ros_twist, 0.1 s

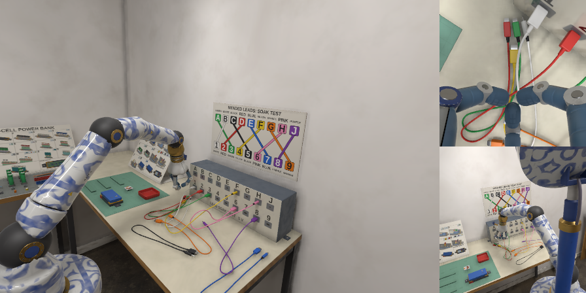R 640 148 100, 19 10 -98, 6 -99 -9, 9, tips 0 -13 133, 12 6 132, -9 5 133. Base. Camera 30 -677 561, 70 67 -24, 70 -71 6

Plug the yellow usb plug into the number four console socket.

twist: {linear: {x: 0.000, y: 0.000, z: 0.000}, angular: {x: 0.00, y: 0.00, z: 0.00}}
gripper: {position: 0.003}
thumb: {thumb_x: 0.000, thumb_y: 0.000, thumb_z: 0.000}
index: {index_x: 0.000, index_y: 0.000, index_z: 0.000}
middle: {middle_x: 0.026, middle_y: -0.015, middle_z: -0.009}
cmd_vel: {linear: {x: 0.000, y: 0.000}, angular: {z: 0.00}}
